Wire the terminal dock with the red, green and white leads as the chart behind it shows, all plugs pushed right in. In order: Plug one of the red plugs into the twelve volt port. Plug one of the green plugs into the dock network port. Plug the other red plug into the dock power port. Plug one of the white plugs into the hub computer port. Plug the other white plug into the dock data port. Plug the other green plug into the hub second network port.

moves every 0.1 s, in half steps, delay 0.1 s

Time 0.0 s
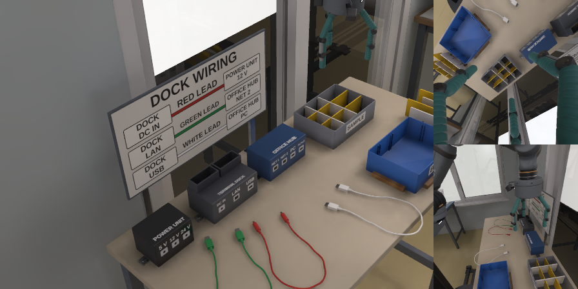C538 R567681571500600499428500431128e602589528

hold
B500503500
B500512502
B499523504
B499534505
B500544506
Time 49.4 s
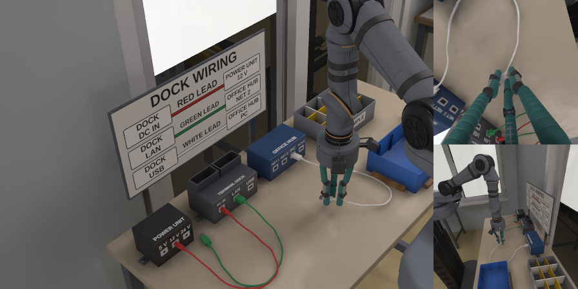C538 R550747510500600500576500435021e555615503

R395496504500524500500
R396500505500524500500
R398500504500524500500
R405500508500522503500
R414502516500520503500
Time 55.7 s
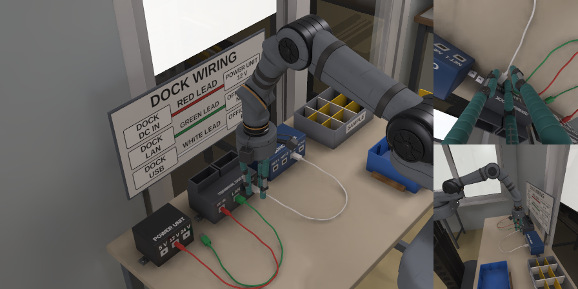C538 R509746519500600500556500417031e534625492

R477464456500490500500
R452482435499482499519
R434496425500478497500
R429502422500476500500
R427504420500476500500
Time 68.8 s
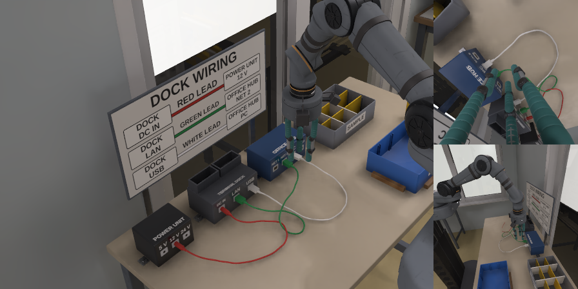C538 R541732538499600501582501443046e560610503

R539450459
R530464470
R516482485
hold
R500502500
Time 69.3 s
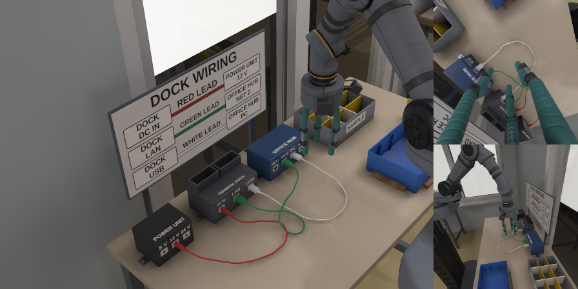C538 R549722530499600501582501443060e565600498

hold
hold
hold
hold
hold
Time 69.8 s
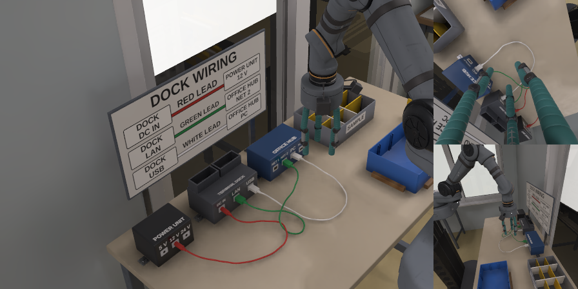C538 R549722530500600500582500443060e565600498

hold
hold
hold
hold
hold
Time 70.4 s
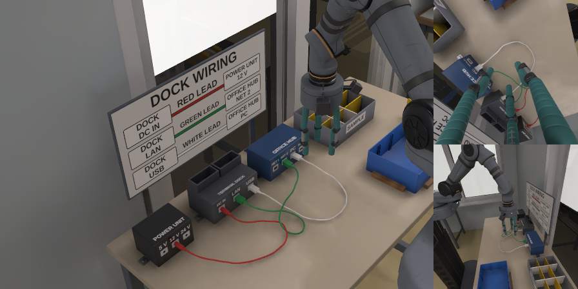C538 R549722530500600500582500443060e565600498

done
